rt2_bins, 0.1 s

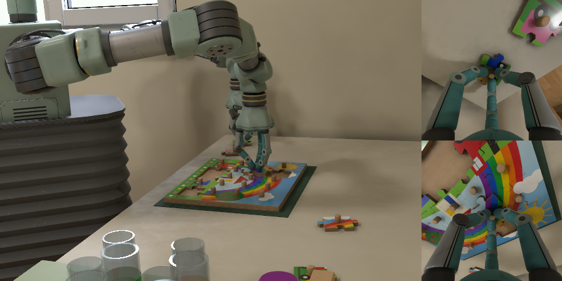R 543 -116 39, 0 0 -100, 98 -21 0, 7, tips 0 -10 146, 11 7 146, -10 5 146. L 622 225 25, 0 0 -100, -78 -62 0, 15, tips 0 15 146, 14 -8 146, -14 -8 146. Base. Camera 78 -1376 439, 26 93 -24, 96 -28 -5

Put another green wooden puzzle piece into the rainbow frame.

0 128 128 127 128 128 128 255 128 127 128 130 128 128 125 130 130 128 128 128 128 128 128 240 128 127 128 127 129 128 129 129 128 128 128 128
